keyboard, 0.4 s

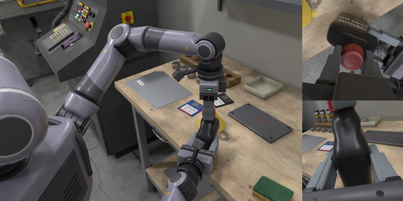R 108 577 624, 43 9 90, 90 1 -43, 55. L 123 493 657, 0 100 0, -22 0 -98, 38. Camera 712, -6 55 83, 99 10 0

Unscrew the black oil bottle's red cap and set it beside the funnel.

R> x4 L> x10
